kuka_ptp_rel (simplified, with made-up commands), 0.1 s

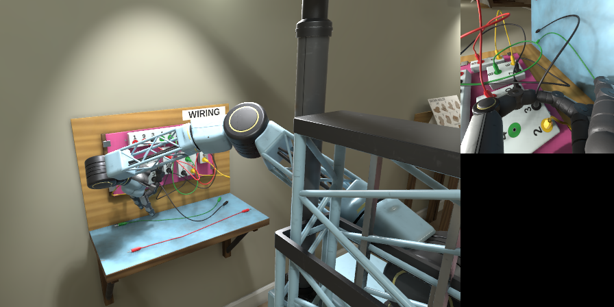R joints -95 65 52 66 -105 100 -47, -153 872 903, 77 46 -45, -50 -1 -87, 0, tips 0 -12 157, 30 111 168, 0 8 159, -30 112 167. Torso joints 335. Base. Camera -479 -199 1342, 49 82 -29, 86 -52 -1

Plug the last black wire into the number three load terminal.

PTP_REL {A1 -0.11, A2 0.16, A3 -0.15, A4 -0.53, A5 -0.06, A6 -0.20, A7 -0.32}
SET_thumb({thumb_x 0.0, thumb_y 1.9, thumb_z -0.6})
SET_index({index_x 0.0, index_y -2.4, index_z 1.8})
SET_middle({middle_x 0.0, middle_y -2.0, middle_z -1.5})
SET_ring({ring_x 0.0, ring_y -2.3, ring_z 1.8})
